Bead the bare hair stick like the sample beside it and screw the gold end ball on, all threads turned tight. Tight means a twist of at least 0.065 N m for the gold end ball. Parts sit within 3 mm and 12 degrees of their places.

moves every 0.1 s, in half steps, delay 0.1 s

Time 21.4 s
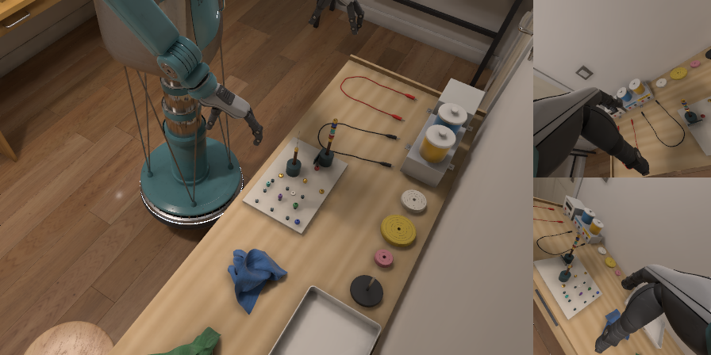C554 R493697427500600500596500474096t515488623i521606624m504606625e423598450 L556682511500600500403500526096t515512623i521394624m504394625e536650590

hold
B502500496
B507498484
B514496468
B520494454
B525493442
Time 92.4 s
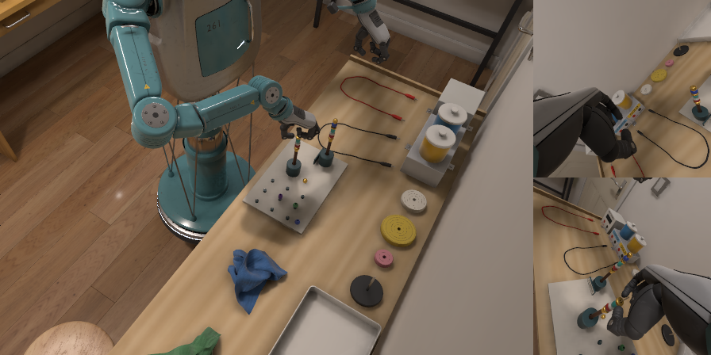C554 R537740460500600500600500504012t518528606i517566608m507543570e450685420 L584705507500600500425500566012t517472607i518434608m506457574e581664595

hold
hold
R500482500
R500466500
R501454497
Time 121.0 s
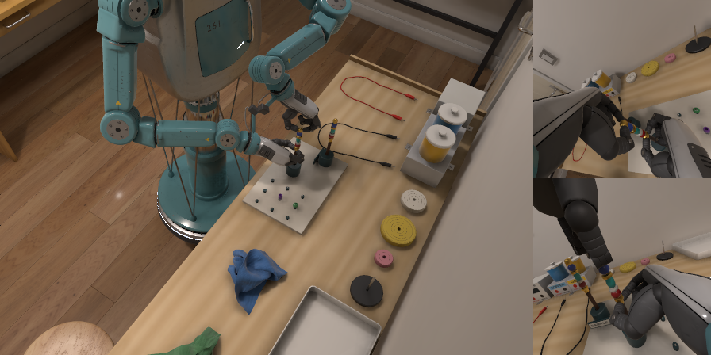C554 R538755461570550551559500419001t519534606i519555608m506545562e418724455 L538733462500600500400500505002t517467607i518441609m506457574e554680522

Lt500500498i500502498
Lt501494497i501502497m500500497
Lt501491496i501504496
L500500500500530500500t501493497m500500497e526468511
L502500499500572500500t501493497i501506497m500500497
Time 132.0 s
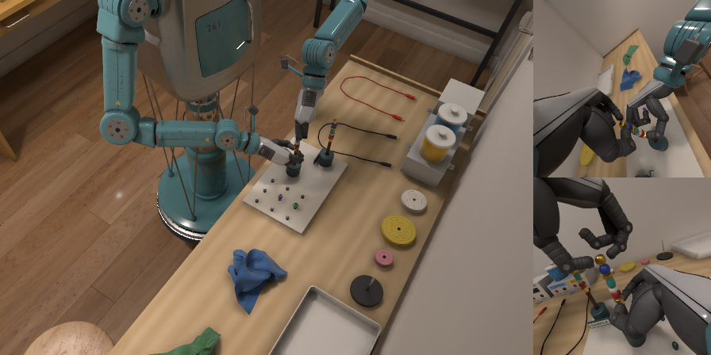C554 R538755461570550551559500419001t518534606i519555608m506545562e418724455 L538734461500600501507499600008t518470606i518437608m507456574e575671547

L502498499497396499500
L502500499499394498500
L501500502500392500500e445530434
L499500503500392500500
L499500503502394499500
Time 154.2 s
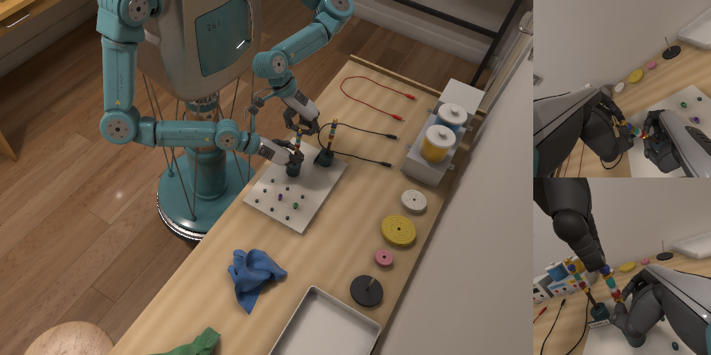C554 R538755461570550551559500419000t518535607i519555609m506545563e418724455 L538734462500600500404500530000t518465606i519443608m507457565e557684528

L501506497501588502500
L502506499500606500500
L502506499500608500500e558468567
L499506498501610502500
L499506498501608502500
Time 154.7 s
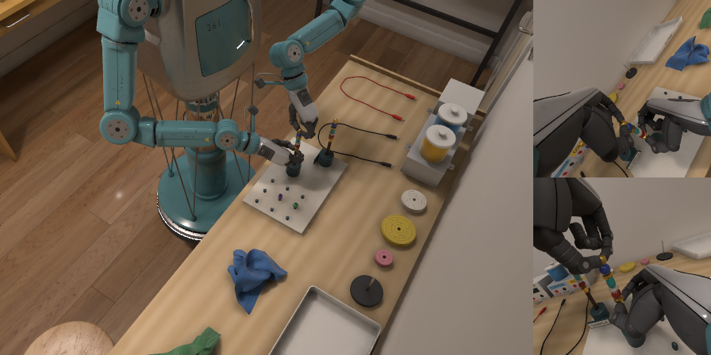C554 R538755461570550551559500419000t518535607i519555609m506545563e418724455 L538734461500600500453500588001t518465606i519443608m507456563e572675542

L497506499501598502500e526460529
L498508501500588500500e515448508
L497506499500580500500
L500506500500574500500
L499506498501570502500
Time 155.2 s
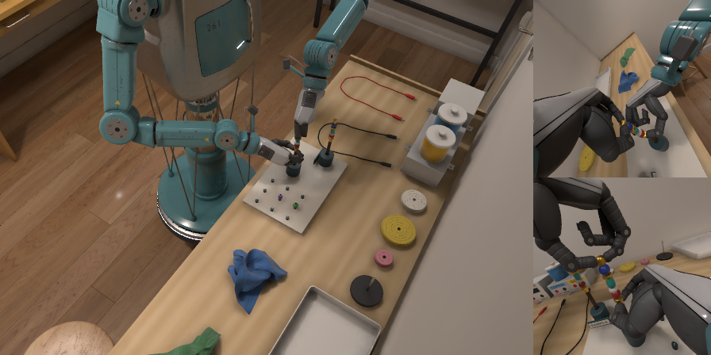C554 R538755461570550551559500419000t518535607i519555609m506545563e418724455 L537734460501600500533499595001t519466606i519443608m507456563e575665545

L499506498500570500500
L497506499500580500500e477564478
L496506500501592502500
L496506502501600502500
L496506500500606500500
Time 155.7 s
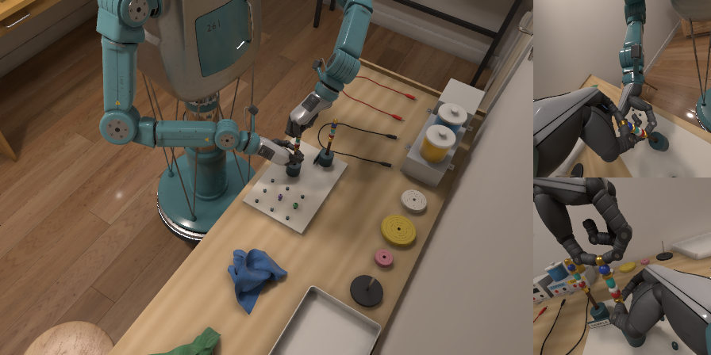C554 R538755461570550551559500419000t518535607i519555609m506545563e418724455 L537734460501600500587499549001t519466606i519443608m507456563e568675536

L496506500500608500500
L496506502500608500500t500489494i502511493m500499499
L496506502502574499500t500495498i501505498
L496504502502532499500t500501500i500500501m500501500
Li500499500m500501501
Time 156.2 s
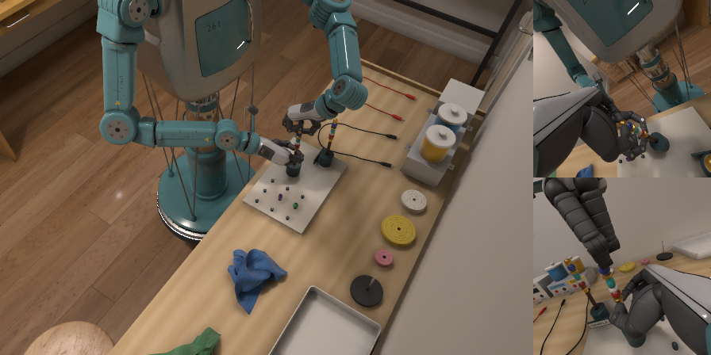C554 R538755461570550551559500419000t518535607i519555609m506545563e418724455 L536734460500600499597500474001t520466606i518443607m507455563e552674518

L504506503500502500500t500502500i500498500
L500506500t499503500i500498499
Lt499504501i500497499
Lt499504501i500497500
L501500502500498500500t500503500
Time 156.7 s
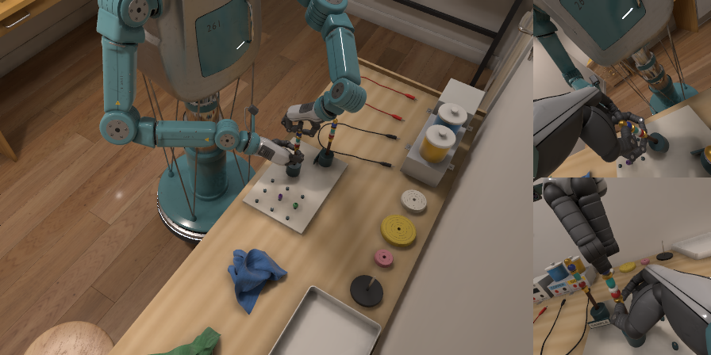C554 R538754461570550551559500419000t518535607i519555609m506545563e418724455 L536735460500600500596500471006t519469606i518440607m507456564e550674517

L502500499500464500500t499500500i499498501m500500503e542500532
L504500498500422500500t499498500m500500506
L504498500500396500500m500501507
L503496501500390500500i500499500m500500506
L502496499498396501500m500500505e564490584
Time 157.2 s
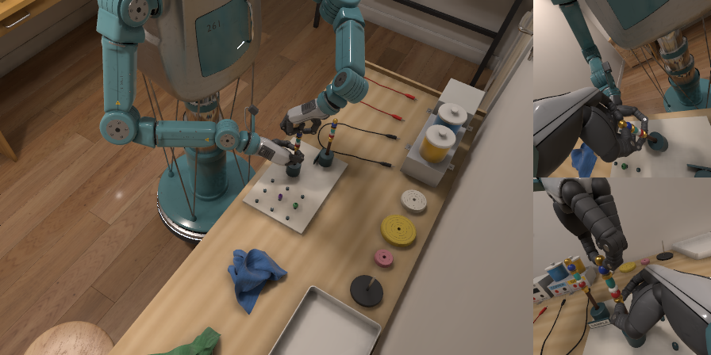C554 R538755461570550551559500419000t518535607i519555609m506545563e418724455 L537735460501600500599499516008t518470606i518437608m507456569e563676529

L502498499498406501500
L503498501498412501500
L501498502499420503500
L499498503499426503500
L499498503499424503500e507498514
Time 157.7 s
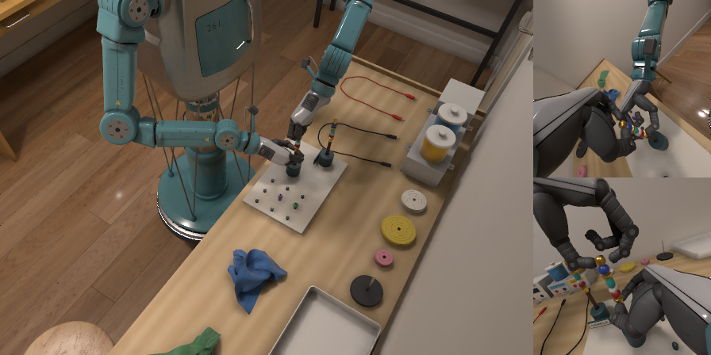C554 R538754461570550551559500419000t518535607i519555609m506545563e418724455 L537735460501600501548499588008t518470606i518436608m507456574e575669546

L501498502498420501500
L502500499500416500500
L504498498500408500500
L502498499499398498500
L501498502499390498500e459534447
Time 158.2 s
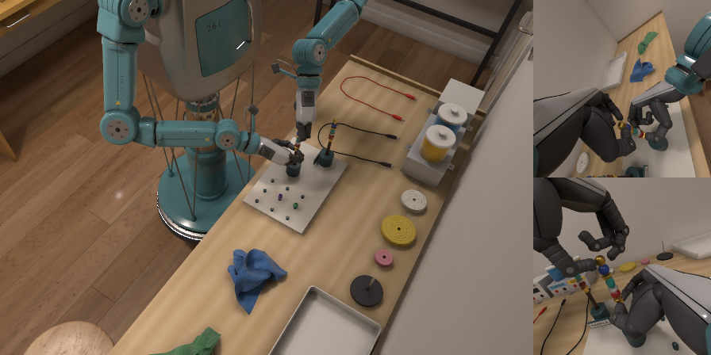C554 R538755461570550551559500419000t518535607i519555609m506545563e418724455 L537734461500600501483499599008t518470606i518436608m507456574e574674545

L501498502499388498500
L501498502499388498500
L499500503500390500500e428530431
L497500504502422499500
L496500502502464499500
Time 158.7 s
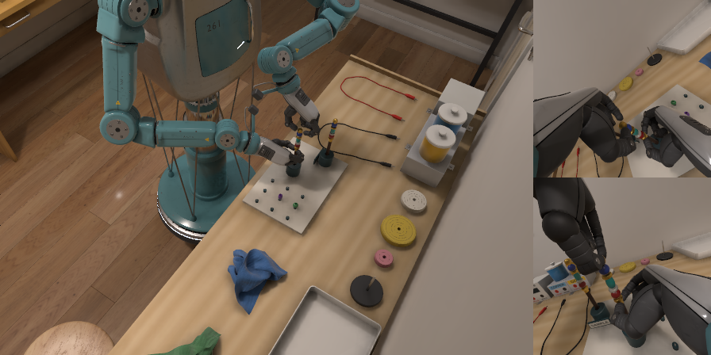C554 R538755461570550551559500419000t518535607i519555609m506545563e418724455 L538734461499600499408500539008t518470606i518436608m507456574e560684530

L500500500502492499500
hold
Rt503514492i503485489m500500499 L500500500
L501502502
L505502504t499499500i500502500
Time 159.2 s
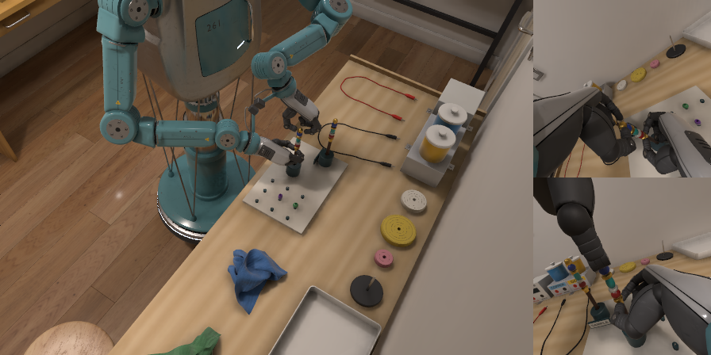C554 R538755461570550551559500419000t518535607i519555609m506545563e418724455 L537734461500600500403500525008t518470606i518436608m507456574e556684527

L506502503t500495500i501505500
Li501505500
Lt500499500i501505500
Lt500502500i500505500
Li500503500
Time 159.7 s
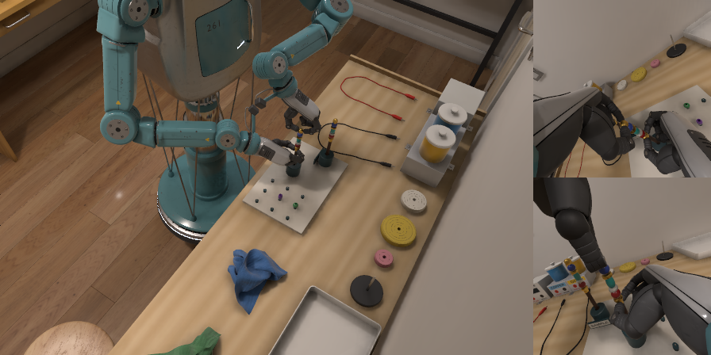C554 R538755461570550551559500419000t518535607i519555609m506545562e418724455 L538734462500600500403500525003t518467607i519442608m507456574e557684527

Lt500497498i500503498
Lt501490495i502507495m500500497
Lt501485492i502511492
L500502500t501488494i502510494m500500497
L500504500t501486493i501513492m500500497
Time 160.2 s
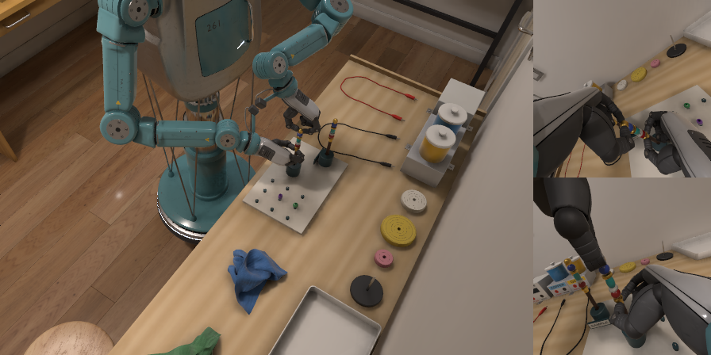C554 R538755461570550551559500419000t519535607i519555608m506545562e418724455 L538734462500600500403500525001t518466606i522444608m507456571e557685527

L500506500m500500497
Lt503486493m500500497
L500506500
Lm500500497
hold
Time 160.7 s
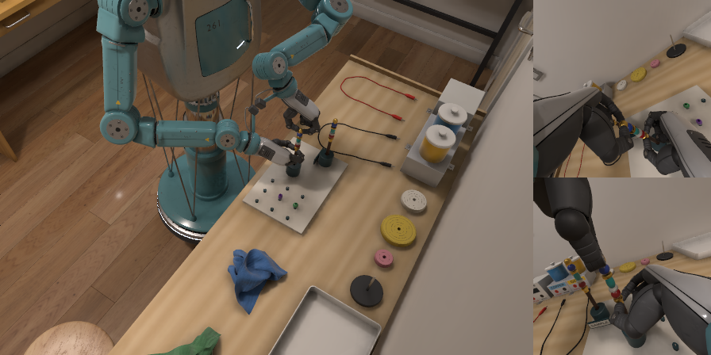C554 R538755461570550551559500419000t519535607i519555608m506545562e418724455 L538734462500600500403500525001t517466606i519443608m507456567e557685527

hold
L502506499500540500500m500499497
L502508499500582500500
L503508501502600499500e565470561
L502508499503604501500e559466562
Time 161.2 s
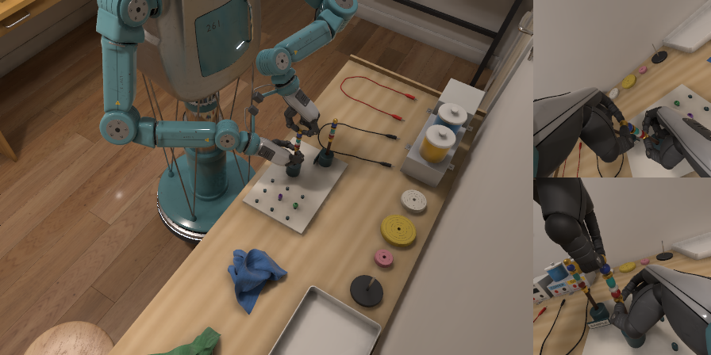C554 R538755461570550551559500419000t519535607i519555608m506545562e418724455 L538734461500600499414500551001t518466606i519443608m507455563e562683532

L499508498503604501500e550470562
L499508498500604500500e542468555
L498510501501602502500e533464541
L498510501501600502500e521458523
L497510499501590502500e511452503
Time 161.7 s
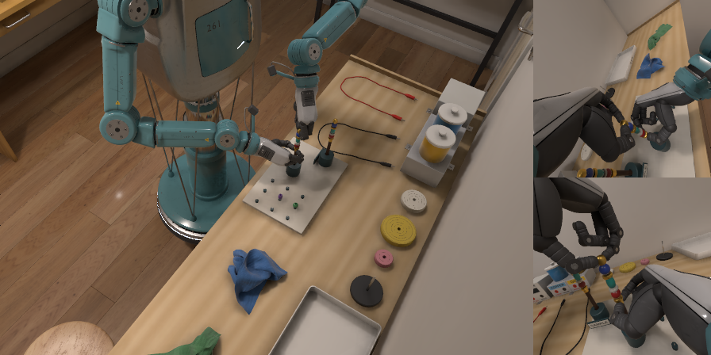C554 R538755461570550551559500419000t519535607i519555608m506545562e418724455 L538734461500600501497499600002t519466606i519443608m507455563e575671546

L498510501500578500500
L498510501500572500500
L497508499500572500500
L496506497501574502500e481548481
L496506500501576502500e472560472
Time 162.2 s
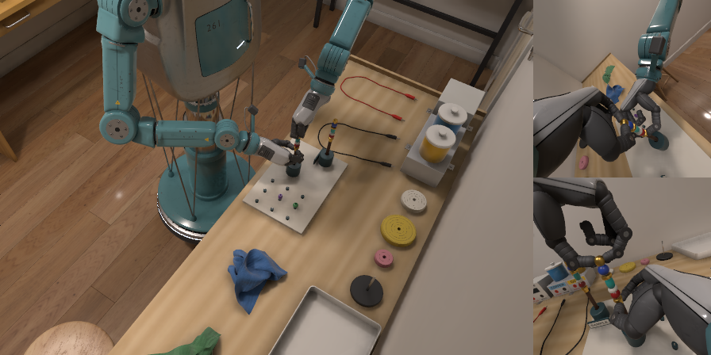C554 R538755461570550551559500419000t519535607i519555608m506545562e418724455 L538735460501600500562499579001t520465605i519444607m507455563e574670543

L495506503501582502500
L495504503500584500500
L492500502500578500500t501489495i502511495
L493500504500568500500
L495502507501558502500t501490495i502510495
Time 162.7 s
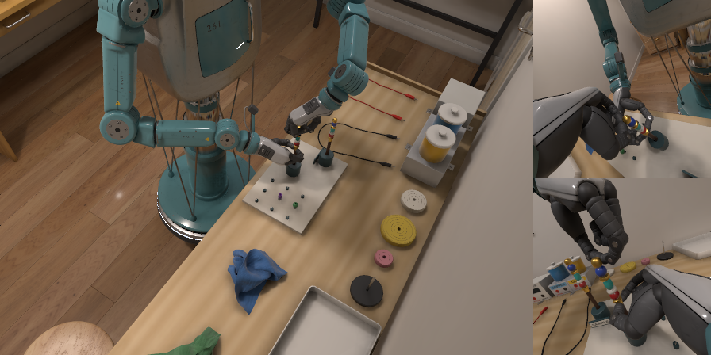C554 R538755462570550551559500419001t519534607i519554608m506545562e418724456 L537735459501600500598500521000t518460604i520449605m507455563e563676529

L497502508500546500500t501488494i502511494
L498502505502534499500t501488493
L500502504502524499500i503512493
Lt502487492
hold
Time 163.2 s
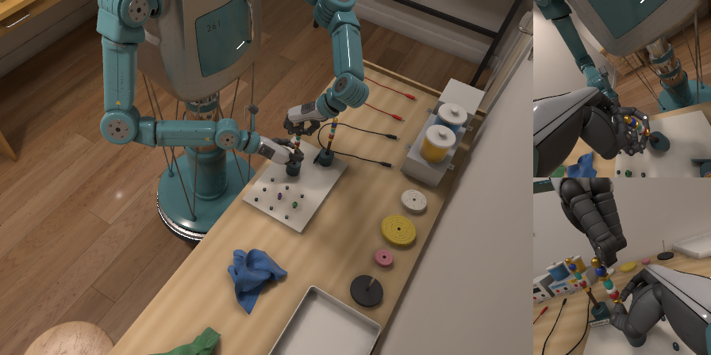C554 R538755462570550551559500420001t519534607i519554608m506545562e418724456 L536735460500600500599500489000t518460606i519450607m507455563e555675522

L503502505500502500500i503512492
hold
hold
L500502500
L500502496t501488493i502511493
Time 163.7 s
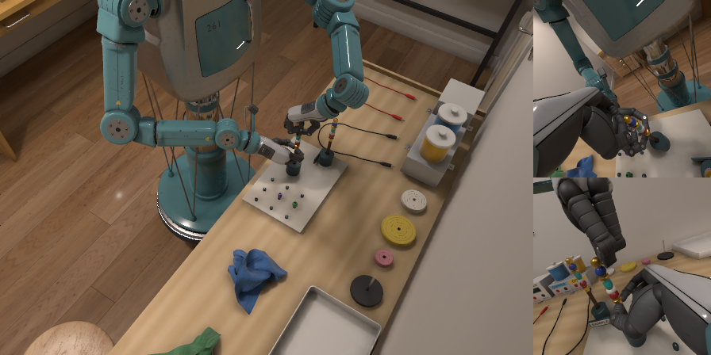C554 R538755462570550551559500420001t519534607i519554608m506545562e418724456 L536735460500600500599500488000t518460606i519450607m507455563e555675522

L501500493t501489494
L500496491i502510494
L498488492t501491495i501509495
L500480496t501493496i501507496
L500478500t500497498i500502498m500500502
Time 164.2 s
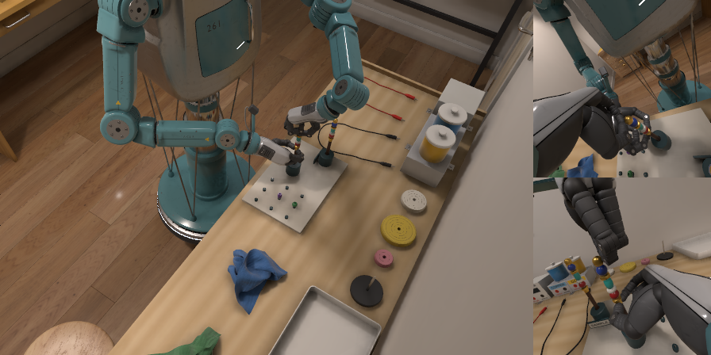C554 R538755461570550551559500419001t519534607i519554608m506545562e418724455 L536733458500600500599500488000t518460606i520450607m507455563e553674520

L500480504500494500500t500504500i499493500m500501507
L502488504500462500500t500510501i498486500e549494542
L503496501500426500500t500510502i498487501m500501505
L504500503500408500500m499500506
L503500501498404501500t500503500
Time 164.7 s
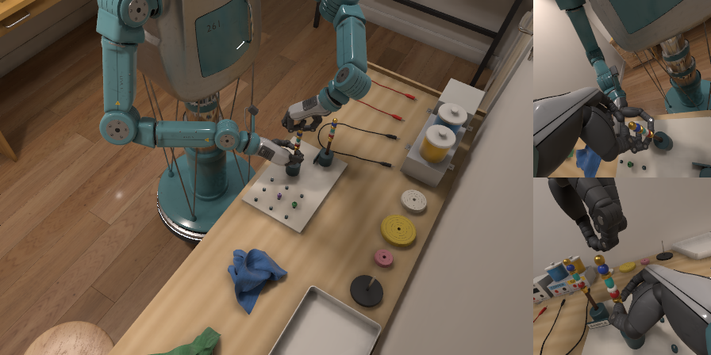C554 R538755461570550551559500419001t519534607i519554608m506545562e418724455 L537730458501600500597499522006t518469607i518437608m507457570e566674532

L503500501498406501500t500501499e551486572
L503500501500410500500
L502500504500414500500
L500500504499418503500e517488529
L499500503499418503500e507526526
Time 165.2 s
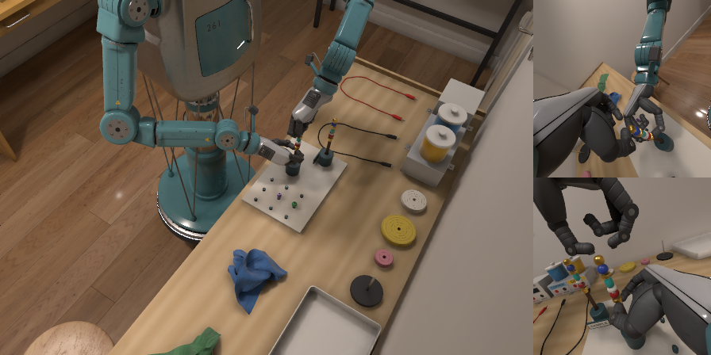C554 R538755461570550551559500419001t519534607i519554608m506545562e418724455 L538730459502600501550499586009t517470606i518435608m506457574e575668545

Ri503487491 L501500502501414502500
L503498501500408500500
L503498501497406499500
L503500501497404499500
L501500502499402498500
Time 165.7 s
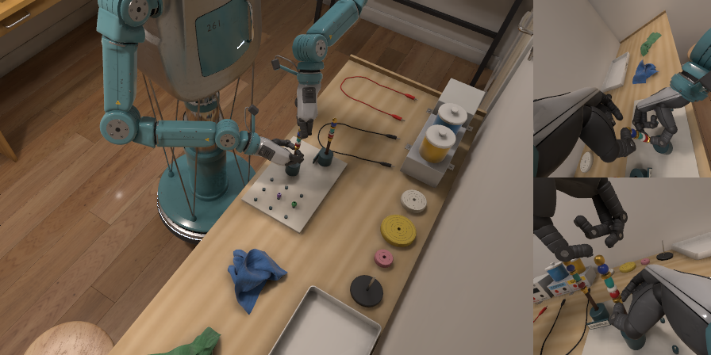C554 R538755461570550551559500419001t519534607i519554608m506545562e418724455 L538730460500600500473500596009t517470606i518435608m506457574e572677543

L501500502499416498500
L499500503499454498500
L501500502502486499500
hold
hold
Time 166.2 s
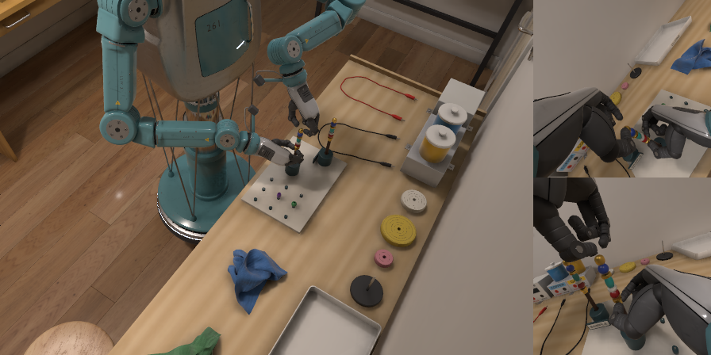C554 R538755461570550551559500419001t519534607i519554608m506545562e418724455 L538730460500600500432500573009t517470606i518435608m506457574e566681537

L502502504500500500500t500502500i500499500
L505504506
L505510506
L502514504
L501516502
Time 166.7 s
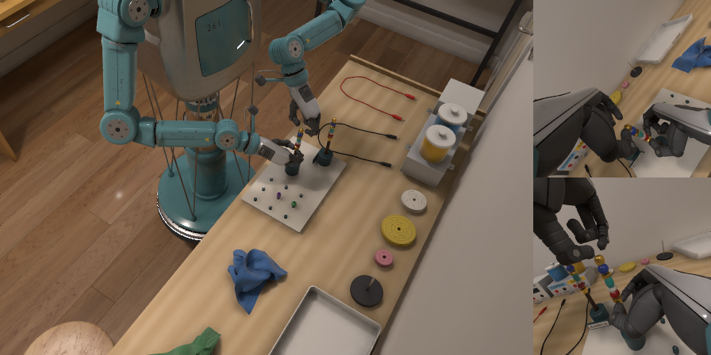C554 R538755461570550551559500419001t519534607i519554608m506545562e418724455 L539731461500600500432500573011t518472606i518434608m506456574e567682538

L501514502
L500510500
hold
hold
Rt500516491i503487491
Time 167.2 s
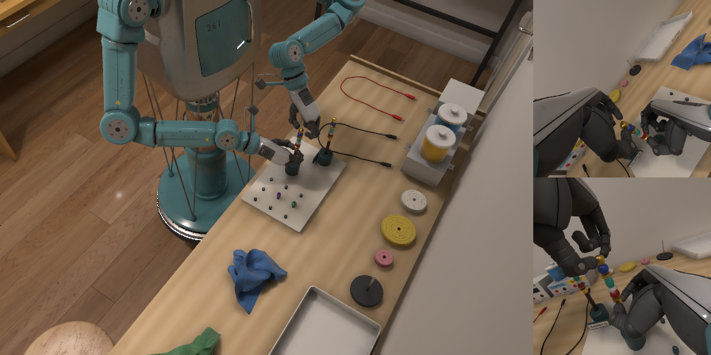C554 R538755461570550551559500419001t519534607i519554608m506545562e418724455 L539734461500600500432500573011t518472606i518434608m506456574e567683538

Rt500515492i503488492
Rt500513493i502489493
Rt500512494i502490494 Lt500497500i500503500
Rt500511494 Lt500495500i500505500
Rt500510495 Li500505500
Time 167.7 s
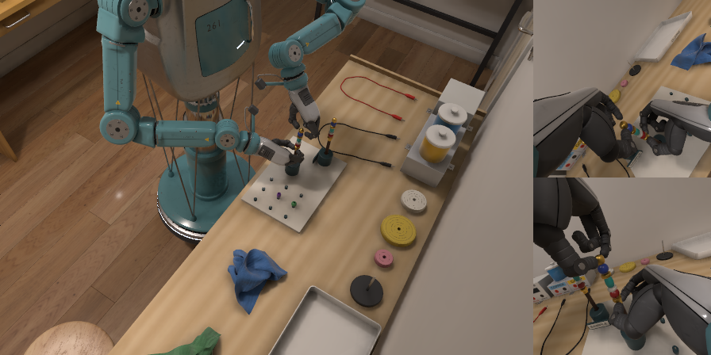C554 R538755461570550551559500419000t519534607i521554608m506545562e418724455 L539734461500600500432500573010t518471607i518435608m506456574e567683538

Rt499509496i499492495 Li501506500
L502500499t500503500i501506500
Li501506500
Rt501509495 Li501506500
Lt500500499i500501499
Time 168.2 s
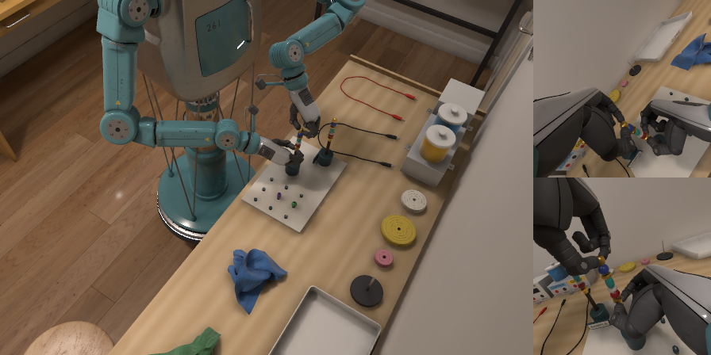C554 R538754461570550551559500419001t518534607i519554608m506545562e418724455 L539734461500600500432500573005t518470607i519443609m506457574e567683538

Lt500496498i500503497m500500499
Lt501493498i501505496m500500497
Rt500507497i501494497 Lt501492497i501507496
Rt500502499i500498499 Lm500500497
Rt500499500i500501500 Lt501493497i502509495m500500497
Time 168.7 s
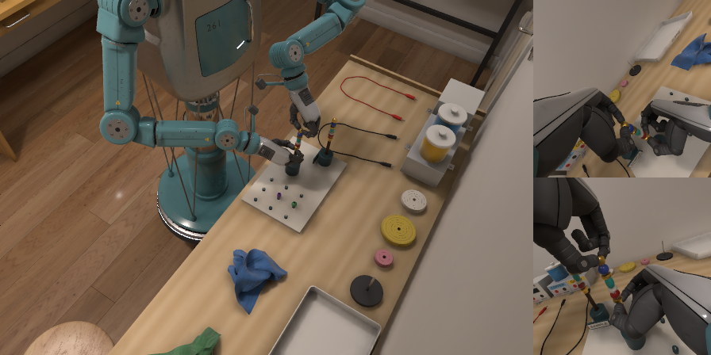C554 R538754461570550551559500419001t518534607i519554608m506545562e418724455 L539734461500600500432500573002t518467606i519444608m506456571e567683538

Rt500498500 Li502509495m500500497
Rt500498500i500502500 Lm500500497
Rt500497500i500502500
Rt500495500i499507499m500499502 Lm500500497
Rt500498499m500499506
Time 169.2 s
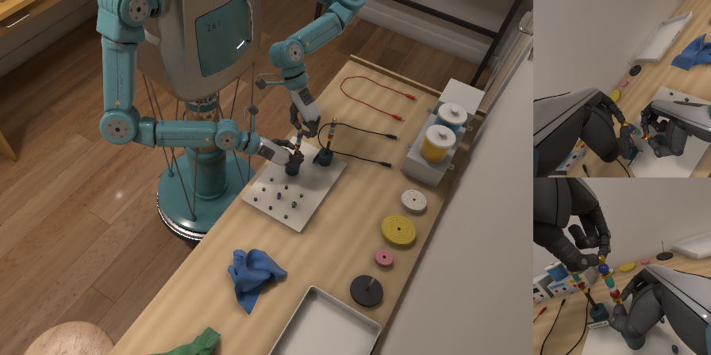C554 R538755461570550551559500419005t518531607i519557609m506545562e418724455 L539733461500600500432500573002t518467606i519444609m506456567e567683538

Rt499501499 Lm500500497
Rm500500506
Rm500500506 L498502501m500499498
R498500501t500501500 L496502502
R497500504i500499500m500499504 L493502504
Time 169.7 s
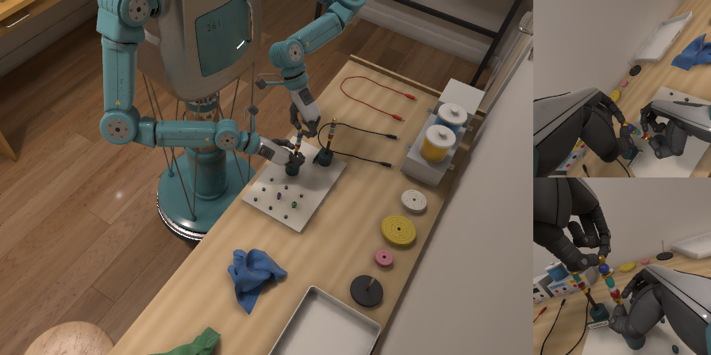C554 R538755461570550551559500419008t517531606i518563608m506544571e418724455 L539733461500600500432500573002t518467607i519444609m506456564e567683538

R497500504m500500502 L490502503e500496496
R497500504 L490502503
hold
hold
hold
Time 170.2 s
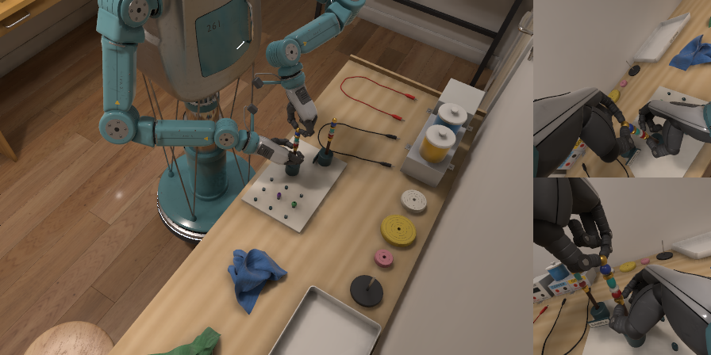C554 R538755462570550551559500419007t518531606i518563608m506544574e417724456 L537733462500600500432500573002t518467607i519444608m506455563e567683538

hold
R501500502
Rt500502500i500497500
Rt500505500i501495500
hold
Rt500501500i501495500
Rt500498500i500495500
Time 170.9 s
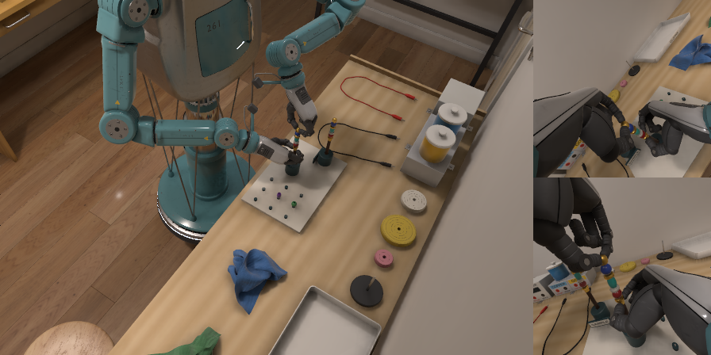C554 R538755462570550551559500419002t518534607i519559608m506544574e417724456 L537733462500600500432500573002t518467607i519444608m506455563e567683538

Ri500499500
Rt501504497i501496497m500500499
Rt501511494i502492494m500500497
Rt502514493i503488492
Rt501512494m500500497
Rt502513494i503487493m500500497
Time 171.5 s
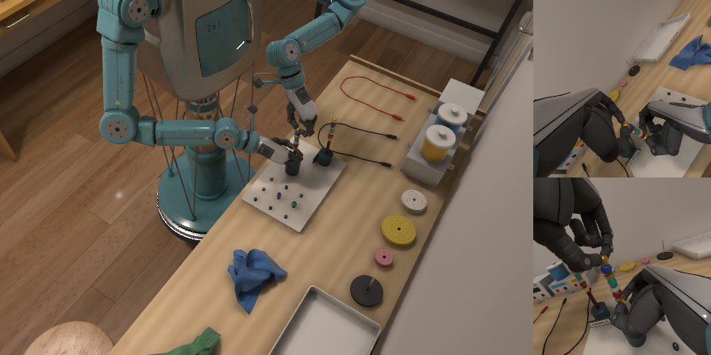C554 R538755462570550551559500419000t518535605i519556607m506544570e418725456 L537733462500600500432500573002t518467607i519444608m506455563e567683538

Rm500500497
Rm500500497
Rm500500497 Lt501493496i501510495m500500499
L500504500i501511494
Rm500500497 L500508500t501493495
L500510500i502510494
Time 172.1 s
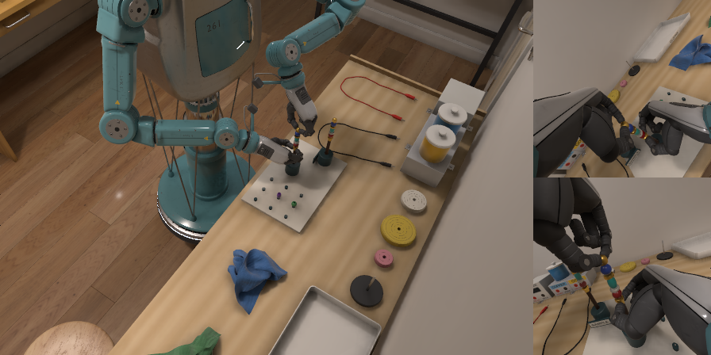C554 R538754462570550551559500419000t518535606i519555608m506544566e417724456 L537733462500600500432500574002t517467607i518444608m506455563e566683538

hold
Rm500501498 L500512500
hold
L501510502
hold
Lt502491495i503512493
Lt502489494i503515492
L503508501502504499500t502488493
L502508499502528499500
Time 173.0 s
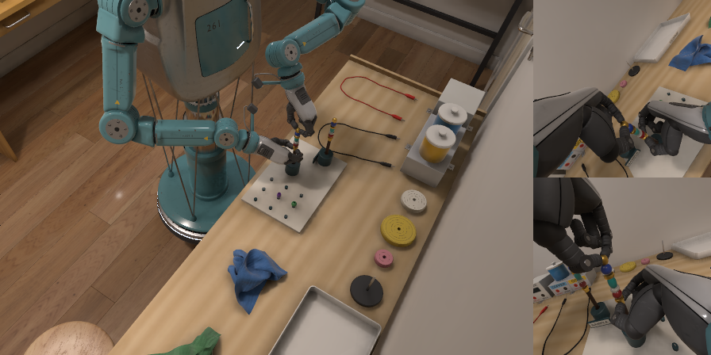C554 R538754462570550551559500419000t518535606i519555608m506545563e418724456 L537734462500600500433500574002t517467606i518443608m506455562e567683538

L502508499501556502500
L500508500501570502500e533478541
L500508500500570500500e528474537
L500508500500562500500
L500508500500554500500
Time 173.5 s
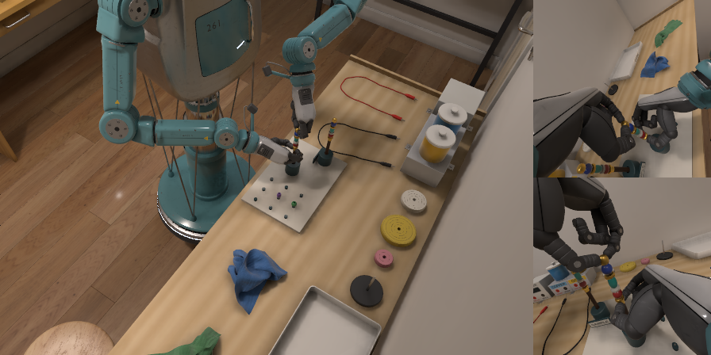C554 R538755462570550551559500419000t518535606i519555608m506545563e418724456 L537734461500600500481500598002t520467606i518443608m506455562e573677546

L501508502502546499500
L503508501503540501500
L502508499501532502500
L502508499500526500500
L501508502500520500500
